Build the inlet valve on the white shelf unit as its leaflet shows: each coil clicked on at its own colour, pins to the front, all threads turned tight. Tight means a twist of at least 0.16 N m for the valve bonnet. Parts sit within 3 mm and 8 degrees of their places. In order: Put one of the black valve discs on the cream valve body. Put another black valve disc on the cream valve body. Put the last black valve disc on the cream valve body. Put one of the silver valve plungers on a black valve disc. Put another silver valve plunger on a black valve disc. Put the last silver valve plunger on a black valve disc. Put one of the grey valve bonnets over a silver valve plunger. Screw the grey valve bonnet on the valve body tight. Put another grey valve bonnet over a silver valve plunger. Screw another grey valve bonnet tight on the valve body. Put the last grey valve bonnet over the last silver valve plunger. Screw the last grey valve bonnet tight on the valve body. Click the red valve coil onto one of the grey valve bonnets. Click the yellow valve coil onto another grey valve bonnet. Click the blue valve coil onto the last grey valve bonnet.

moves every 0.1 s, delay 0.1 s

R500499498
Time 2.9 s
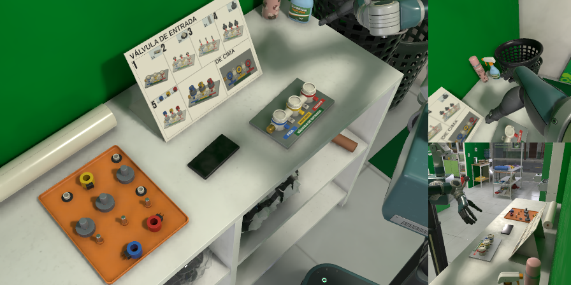C555 R583728527435565540553502585096t515488623i521606624m504606625r487607622l472604602e681694497

Rm500498500
Ri498500500m500481499r500489501l500498501
Ri496500500m500456485r500458494l502476507
Ri495500500m502445462r502437467l506446496
Rm502460457r503450448l507440468
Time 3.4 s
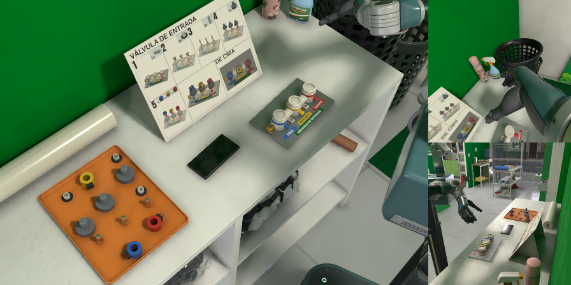C555 R583728527435565540553502585080t515488623i517606624m504560608r488561613l474576609e681694497

Ri498500500m502483470l505463455
Rl501490465
Rm500499494l500500486
Rm500500495r500501495l500501494
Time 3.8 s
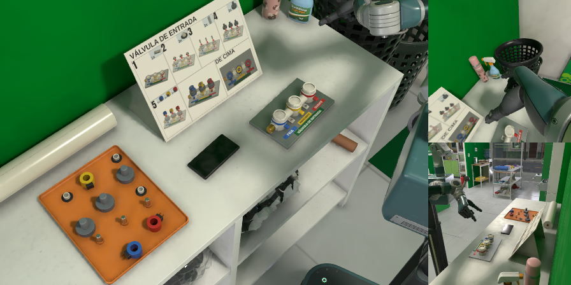C555 R583728527435565540553502585072t515488623i515605624m506543578r490539571l478539563e681694497

R499497499
R499490499e501489498
R499484498e502481498
R500482498e502478498
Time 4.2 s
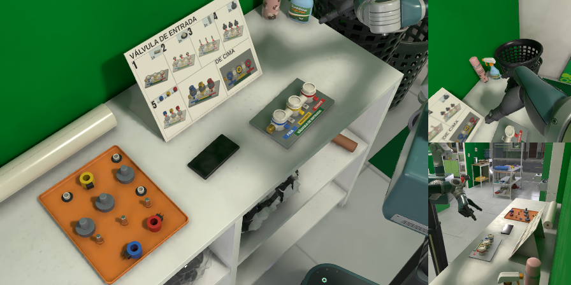C555 R583724527435565540553502584072t515488623i515606624m506543574r490540566l479539560e681691497

R500487498e502484498
hold
hold
hold
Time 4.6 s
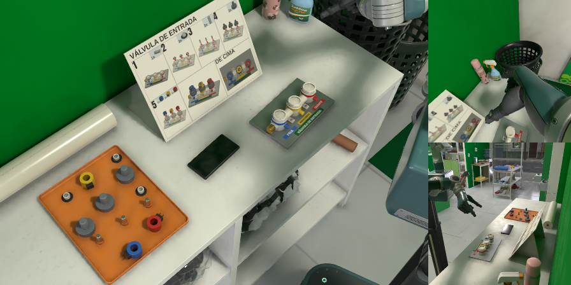C555 R583722527435565540553502585072t515488623i515606624m506543574r490540566l479539560e681687497

hold
hold
B501504500
B504513501
B507525503
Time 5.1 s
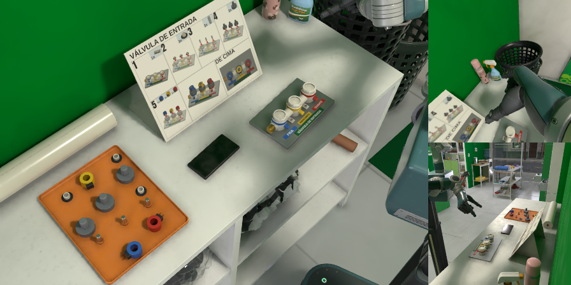C555 R583722526435565540553502585072t515488623i515606624m506543574r490540566l479539560e680688496

B510537504
B512547505
B514555505
B516561506
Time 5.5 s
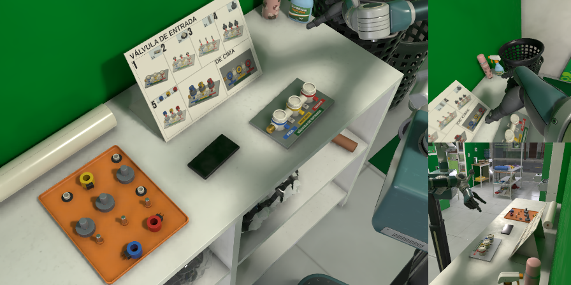C555 R568721511434565539552502585072t515488623i515606624m506543574r490540566l479539560e666688483

B517565506
B517567507
B517567507
B516564507
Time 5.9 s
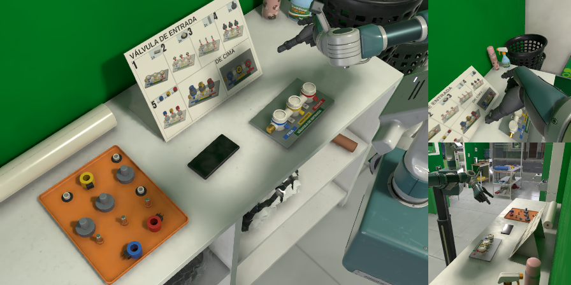C555 R547721488434565538551502586072t515488623i515606624m506543574r490540566l479539560e646688462

B516560506
B514553505
B512546504
B509536504
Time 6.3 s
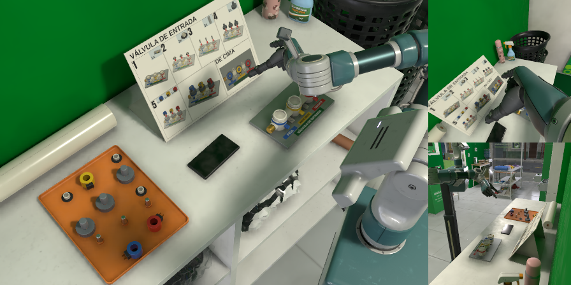C555 R529721469433565537549502587072t515488623i515606624m506543574r490540566l479539560e629687444

R502499499 B507525503
B504513501
hold
hold
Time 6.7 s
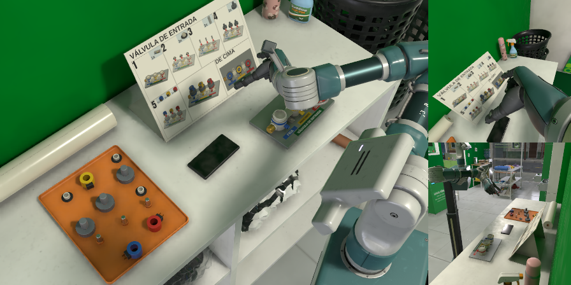C555 R524721463433565536549502587072t515488623i515606624m506543574r490540566l479539560e625687438

hold
hold
hold
hold
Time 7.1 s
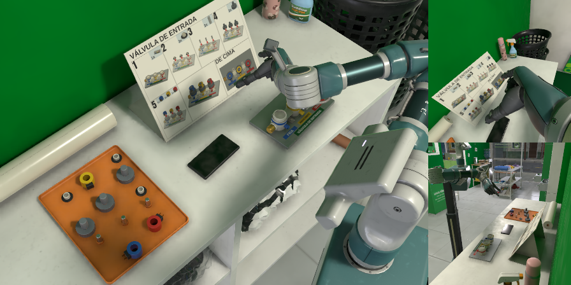C555 R525721464433565536549502587072t515488623i515606624m506543574r490540566l479539560e624687439

hold
hold
hold
R499499498
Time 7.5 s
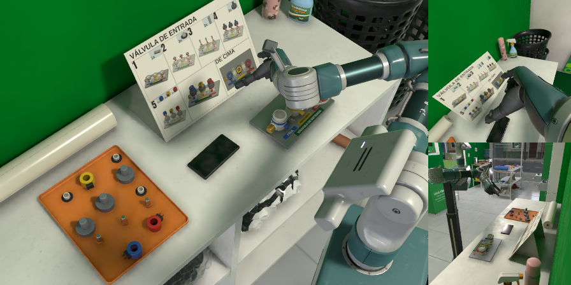C555 R525721464433565536549502587072t515488623i515606624m506543574r490540566l479539560e624687439

R497499497500500501500
R494499497499499503500e500495498
R489498496497498506500e500493498
R485497494496498509500e498493499
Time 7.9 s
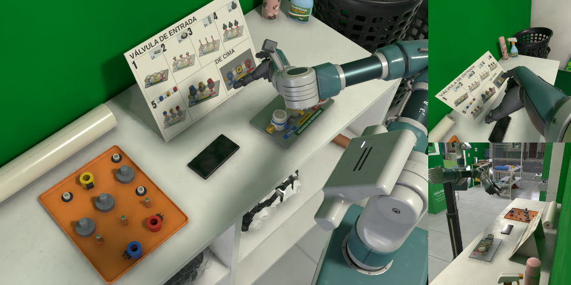C555 R522721463430563534548505588072t515488623i515606624m506543574r490540566l479539560e623687439

R481497492494498511500e496494501
R476496491493497513500e495494502
R472495489491496516500e494492501
R469495487488496518500e493490501
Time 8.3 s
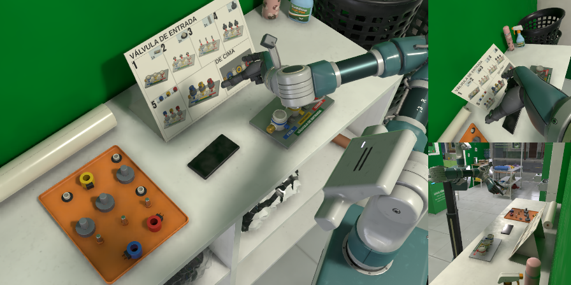C555 R512719460418552525541523588072t515488623i515606624m506543574r490540566l479539560e620685441

R467494484486496519500e491492503
R465492481484495520500e489492503
R463492478481495521500e489493504
R463491475478495522500e487493504
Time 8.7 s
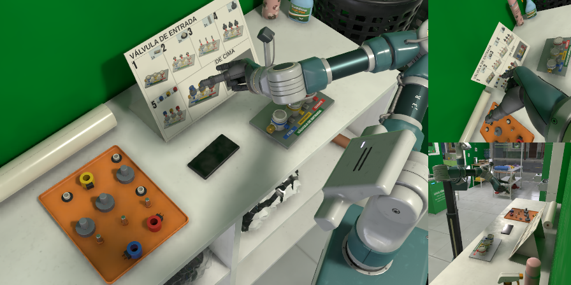C555 R498716452405531510526552581072t515488623i515606624m506543574r490540566l479539560e615683443

R462490473475495522500e486494505
R463488471472494522500e486497505
R464488469469494521500e486501507
R467486468467494520500e485503507
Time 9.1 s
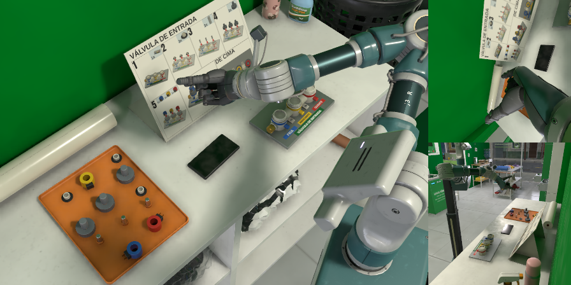C555 R483711441400502497500584555072t515488623i515606624m506543574r490540566l479539560e608681445

R469484468465493519500e485505507
R472483468464493517500
R475482469462492516500
R479481471462492514500
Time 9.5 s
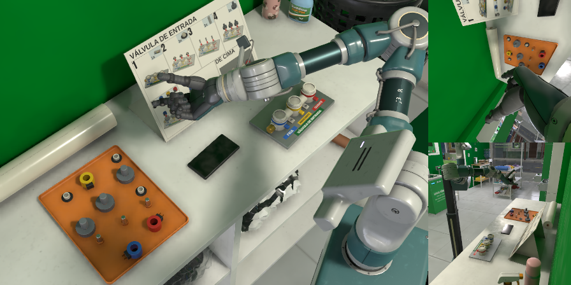C555 R471703428403475494475597505072t515488623i515606624m506543574r490540566l479539560e601683448

R482480474462492513500
R485479475462491511500
R488479478463490510500
R491478481465490509500
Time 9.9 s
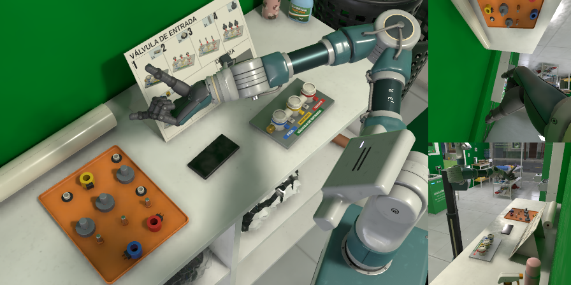C555 R465694419409459501463580452072t515488623i515606624m506543574r490540566l479539560e596687451

R494480484467490507500e492509504
R496480486470490506500e492507503
R497482488473490506500e493507503
R499483492476491505500e495509503
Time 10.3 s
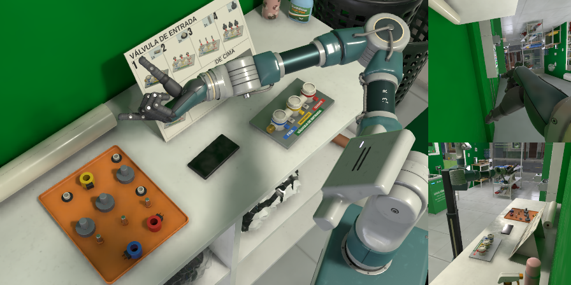C555 R463685415412453508467547418072t515488623i515606624m506543574r490540566l479539560e592691452

R500485494479492504500
R501487495482493504500
R502489496485494504500e496506501
R502491498489495503500e498507501
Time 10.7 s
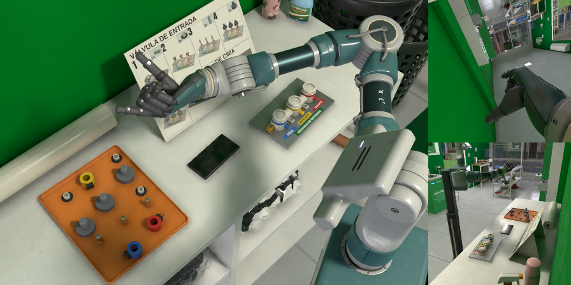C555 R463680414413451512475522406072t515488623i515606624m506543574r490540566l479539560e590693453

R502494499493497502500e500506501
R501496498496498501500
hold
hold
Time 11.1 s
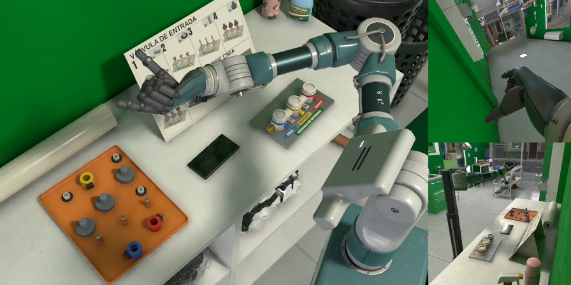C555 R463678415414451513478514404072t515488623i515606624m506543574r490540566l479539560e590694453

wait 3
R501500496
R501499495
hold
hold
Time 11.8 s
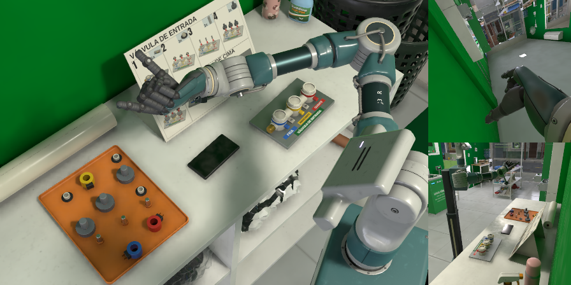C555 R464678414414451513478514404072t515488623i515606624m506543574r490540566l479539560e590694453

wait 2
R501499500500501500500
R503499505500503501500
R505498511501505501500
R506497518501507501500
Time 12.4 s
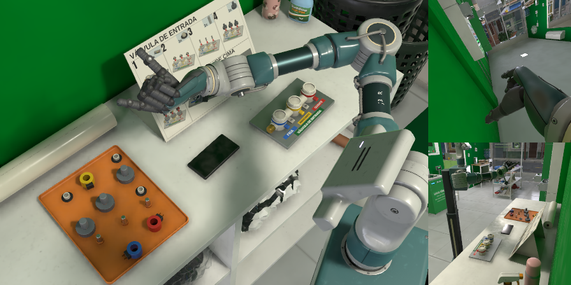C555 R464678417415450516474515404072t515488623i515606624m506543574r490540566l479539560e592695453

R508496524501509502500e516505498
R511496529501511503500e519506497
R513496533501512503500e520508496
R516497537500514502500e523515496
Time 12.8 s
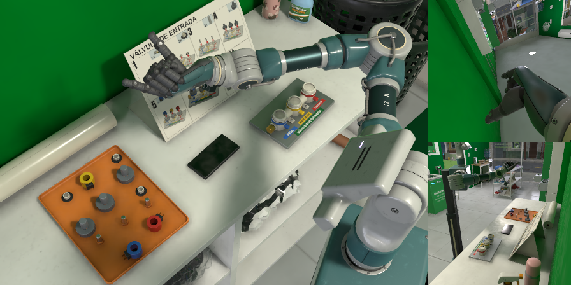C555 R469676430419447527460515410072t515488623i515606624m506543574r490540566l479539560e599698452

R518499540500515502500e523518494
R520502541499515502500e523522494
R521505540499514502500
R520509538498514502500
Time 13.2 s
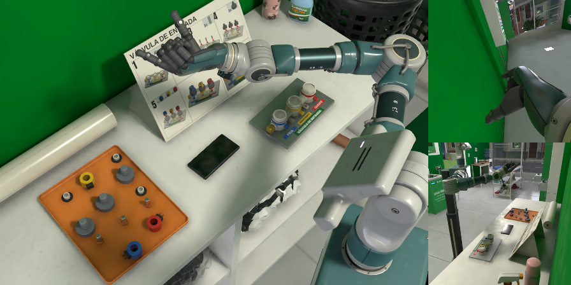C555 R477677448428446543442512420072t515488623i515606624m506543574r490540566l479539560e608706450

R519512534496513502500e515534492
R516515529495511501500e509539493
R512517522494508502500e505546492
R506520516492505502500e498546492
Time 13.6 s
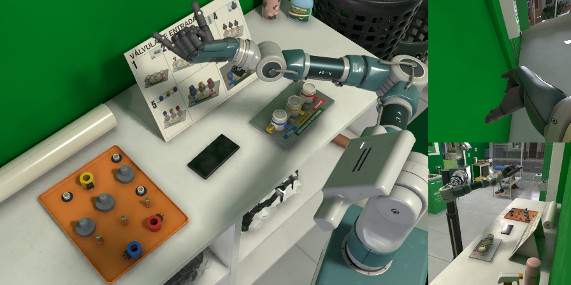C555 R484684463437448558430506429072t515488623i515606624m506543574r490540566l479539560e612721448

R499520510489502504500e490549492
R493520506484499506500e482552491
R486520504476496509500e473554490
R480522507464494512500e465554488
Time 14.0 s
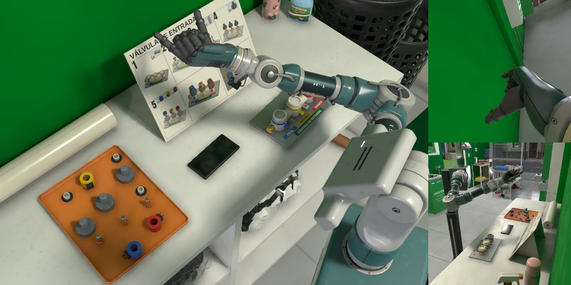C555 R481693467441458569431483430072t515488623i515606624m506543574r490540566l479539560e605740445

R476527514452492515500e460550486
R474535519442492517500e460543485
R474545522436494517500
R474555520433496515500
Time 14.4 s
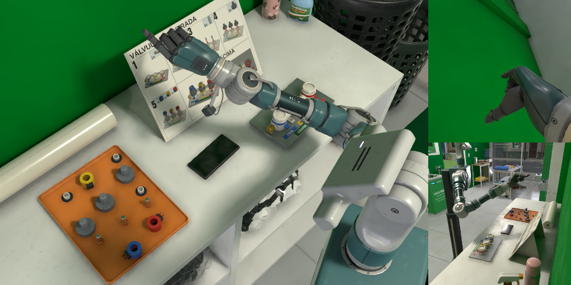C555 R470710475437505578447424462072t515488623i515606624m506543574r490540566l479539560e589757439

R475563515432497514500e470523484
R476568507433499512500e474519485
R479569499436502510500e476516486
R481567491440504508500e478514487
